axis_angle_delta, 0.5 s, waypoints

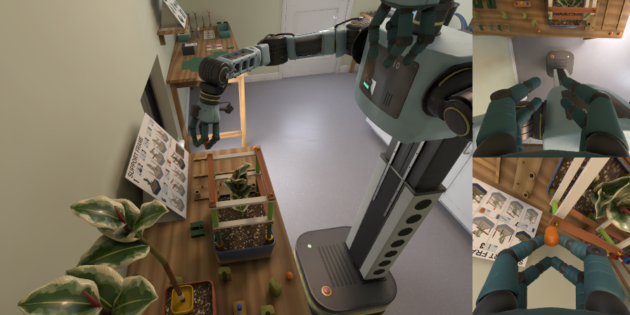R 621 -57 356, 30 19 -93, -49 87 2, 14, tips 19 -15 130, 19 16 131, -19 5 127, -19 -5 126. L 224 140 654, 0 0 -100, 0 -100 0, 30, tips 19 23 131, 19 -23 131, -19 -23 131, -19 23 131. Base. Camera 564 592 834, -6 -76 -65, -99 12 -6

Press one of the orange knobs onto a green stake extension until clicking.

right position: -0.4 1.0 -1.0; rotation: 1.00 0.04 0.06 1.2; gripper: 0.0; thumb: 0.0 2.3 -1.1; index: 0.0 -3.8 -2.5; middle: 0.0 -2.4 -1.7; ring: 0.0 2.4 -1.6
left position: 0.0 0.0 0.0; gripper: 3.0; thumb: 0.0 0.0 -0.1; index: 0.0 0.0 0.0; middle: 0.0 0.0 0.0; ring: 0.0 0.0 0.0
base: 0.0 0.0 0.0
